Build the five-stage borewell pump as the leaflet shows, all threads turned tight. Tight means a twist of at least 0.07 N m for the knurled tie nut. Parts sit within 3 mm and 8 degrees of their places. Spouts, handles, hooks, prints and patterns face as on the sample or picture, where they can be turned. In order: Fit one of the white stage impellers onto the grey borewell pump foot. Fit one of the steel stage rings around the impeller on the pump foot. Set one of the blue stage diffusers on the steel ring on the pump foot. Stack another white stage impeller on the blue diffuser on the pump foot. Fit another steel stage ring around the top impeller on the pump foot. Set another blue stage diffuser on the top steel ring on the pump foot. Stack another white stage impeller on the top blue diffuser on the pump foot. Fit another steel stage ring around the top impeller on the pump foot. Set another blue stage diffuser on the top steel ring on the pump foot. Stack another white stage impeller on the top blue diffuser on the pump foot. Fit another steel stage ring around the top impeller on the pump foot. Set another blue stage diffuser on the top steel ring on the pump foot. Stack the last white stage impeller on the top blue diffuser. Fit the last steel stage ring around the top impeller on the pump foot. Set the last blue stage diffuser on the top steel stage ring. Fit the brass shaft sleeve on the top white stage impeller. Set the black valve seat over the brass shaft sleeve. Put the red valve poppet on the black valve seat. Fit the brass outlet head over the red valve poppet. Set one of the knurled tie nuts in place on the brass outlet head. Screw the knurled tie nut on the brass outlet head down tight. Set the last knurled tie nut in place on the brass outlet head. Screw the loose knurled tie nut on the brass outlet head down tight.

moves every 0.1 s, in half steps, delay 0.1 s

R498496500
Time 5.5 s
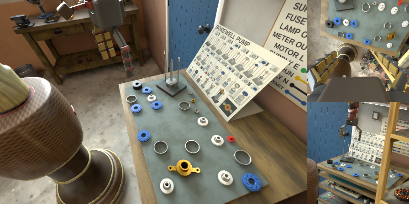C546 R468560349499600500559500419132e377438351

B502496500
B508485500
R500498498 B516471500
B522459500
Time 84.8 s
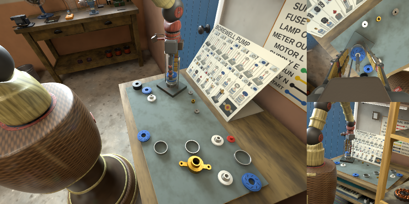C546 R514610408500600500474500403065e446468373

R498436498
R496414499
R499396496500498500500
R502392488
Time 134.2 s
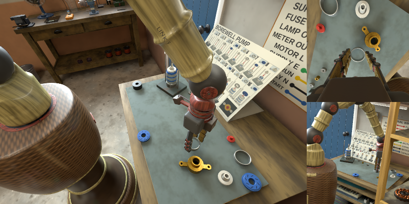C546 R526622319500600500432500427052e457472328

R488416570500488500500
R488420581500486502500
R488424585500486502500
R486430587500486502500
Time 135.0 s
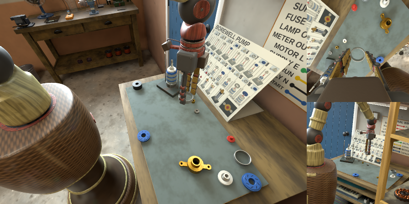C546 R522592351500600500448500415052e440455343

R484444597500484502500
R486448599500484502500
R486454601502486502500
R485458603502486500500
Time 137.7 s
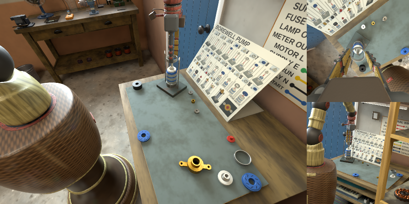C546 R514588408500600500476500403052e437457368

R500558498
R500546498
R498530498
R496520499
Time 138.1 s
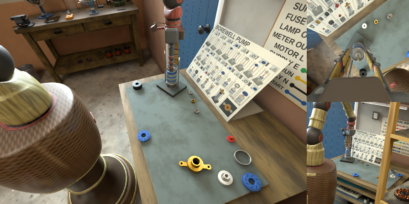C546 R514600408500600500476500403052e441462370

R498508498
hold
R500500498
hold
R498500498500500500513
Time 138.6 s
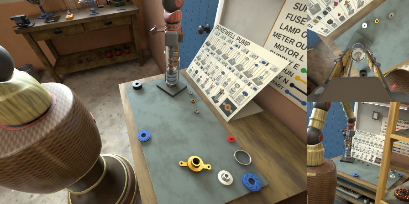C546 R514602408500600500476500403052e442464371

hold
hold
hold
hold
hold
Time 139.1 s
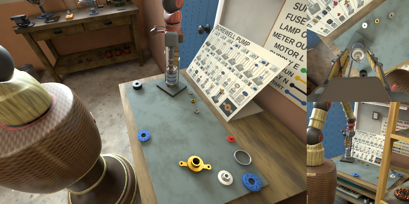C546 R514603408500600500476500403065e443464371

hold
hold
R500482498
R498464498
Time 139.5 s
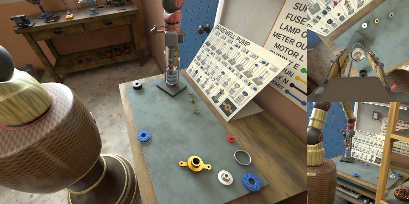C546 R514602408500600500476500403065e443464371

R497436496500502500500
R495418491
R488412475500506500500
R477428455500508500500
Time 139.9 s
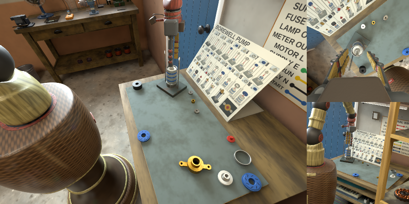C546 R514589407500600500475500403065e438458368

R465456428500510500500
R456482409500510502500
R452508396500512502500
R452526396498512500500
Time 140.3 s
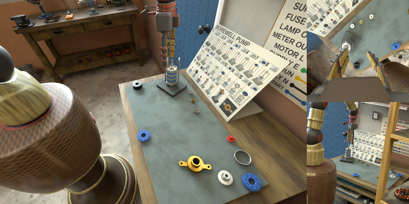C546 R507581394501600501469501405065e428450359

R453538398498514500500
R453542402498514500500
R454548404498514500500
R454550406498512500500
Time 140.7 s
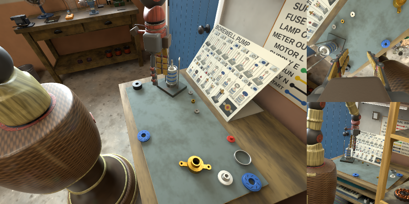C546 R497590370501600501458501409065e423448350

R454556408498512500500
R456558409498512500500
R456562409498514500500
R459564413498512500500
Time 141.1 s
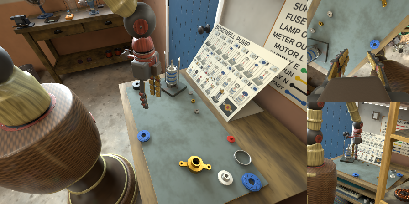C546 R487602351500600501450501413065e423449344

R462566421498510500500
R468566430498510500500
R474562447498508500500
R483554468
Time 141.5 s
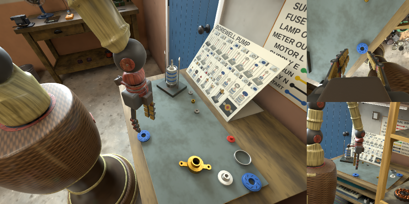C546 R480615337500600501444501417065e429454337

R492540485498502498500
R495526497
R498510500
hold
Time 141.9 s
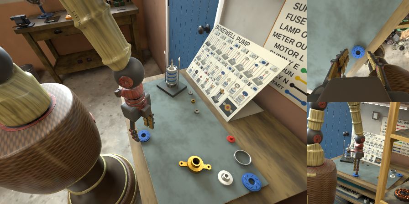C546 R478625332500600500442500419065e435459334

hold
hold
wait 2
R496498503
hold
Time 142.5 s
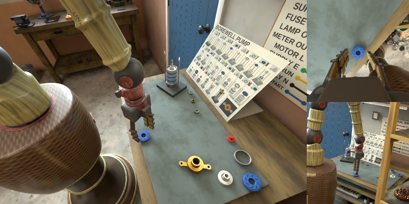C546 R479625332500600500442500418065e435459334

hold
R498496500
hold
R498498500
R498508498
R496520499
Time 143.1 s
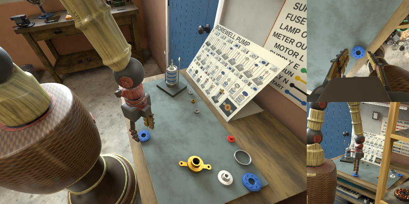C546 R478625332500600500442500418065e435460335

R496524499
R498520500
R498510500
hold
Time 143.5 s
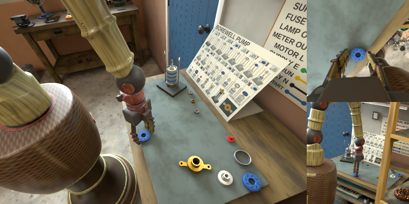C546 R478630332500600500442500419065e439463334

hold
hold
hold
R498498500500498500483
hold
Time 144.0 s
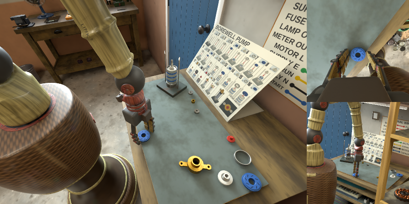C546 R478630332500600500442500418065e439463334

R498496500500500500500
hold
hold
hold
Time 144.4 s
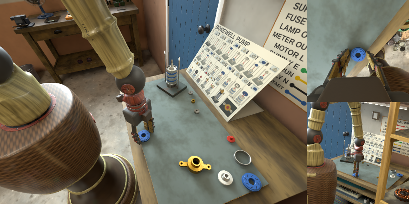C546 R478630332500600500442500418057e439463334

hold
hold
R496490501
R496476501
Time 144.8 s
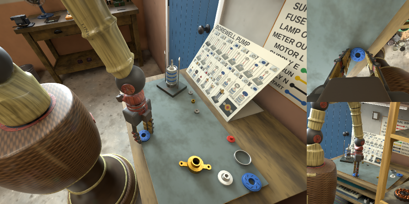C546 R478630332500600500442500418052e439463334

R501454508500498500500
R507432521500494500500
R516420542500492500500
R525418563500490500500
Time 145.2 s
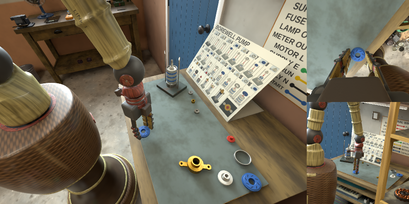C546 R479622334500600500444500417052e433458336

R531422576500488502500
R536428584502488502500
R539434587502488500500
R541438589502488500500
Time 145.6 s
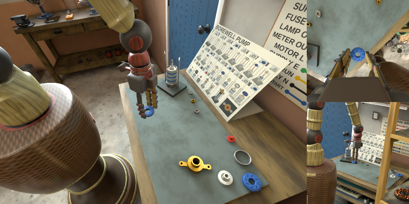C546 R485608346500600499450499413052e425451343

R542442593502486500500
R542446595502486500500
R542450595502486500500
R542454595502488500500
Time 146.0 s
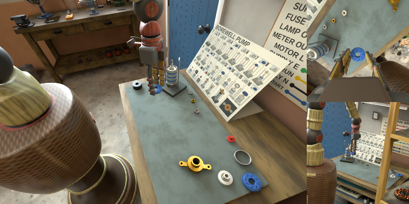C546 R494596365500600499458499409052e424449350

R542456597502488500500
R543460599502488500500
R544464597502488500500
R542470591502488500500
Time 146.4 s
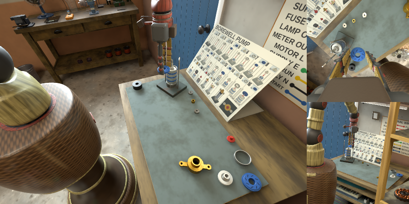C546 R503587386500600499467499406052e428450357

R536482580502490500500
R530492564502494500500
R518504542502496500500
R509512519
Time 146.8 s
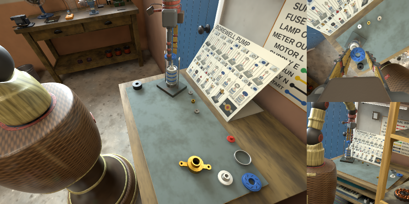C546 R513582406499600499474499403052e434455366

R501512504
hold
hold
R500498498
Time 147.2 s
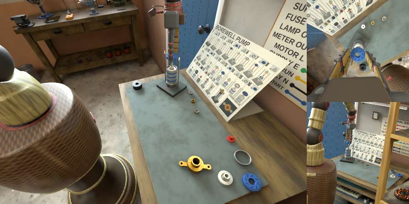C546 R514585409500600500475500403052e436456367

hold
hold
hold
R499498496
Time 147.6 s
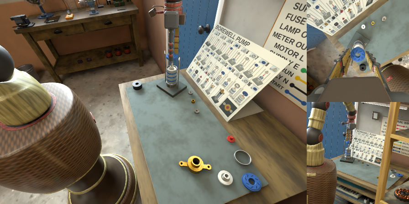C546 R514585409500600500475500403052e436457367

hold
R497496496
R497496496
hold
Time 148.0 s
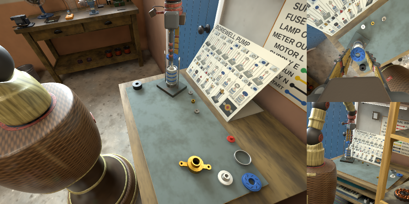C546 R514585408500600500475500403052e436457367

R498498498
R498508498
R498520498500498500500
R500536498
R500546500
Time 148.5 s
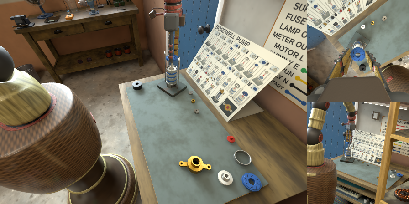C546 R514587408500600500476500403052e437457368

R500546498
R498538498
R498526498
R496518499
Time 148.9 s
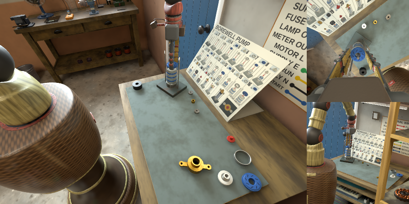C546 R514597408499600500476500403052e441462370

R498506498
hold
hold
R500498498500500500513
